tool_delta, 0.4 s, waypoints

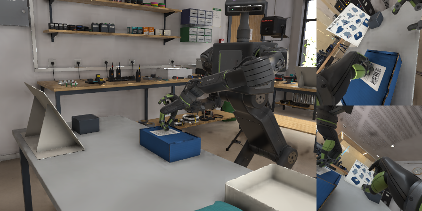R 26 278 1324, -77 42 -47, -36 -91 -23, 32, tips 15 14 125, 15 79 125, 6 43 74, -10 40 66, -21 39 60. L 46 330 1147, -8 100 2, 99 9 -14, 0, tips 15 -60 119, 24 -50 121, 4 -45 122, -12 -51 121, -28 -53 109. Base. Camera 1202, 0 20 98, 100 -1 0

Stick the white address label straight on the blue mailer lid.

R439512497501500500499t500500500i500500500m500500500r500500500l499500499 L501502514500500500500t497518506i502497502m500495503r500500500l500500500 B500500500
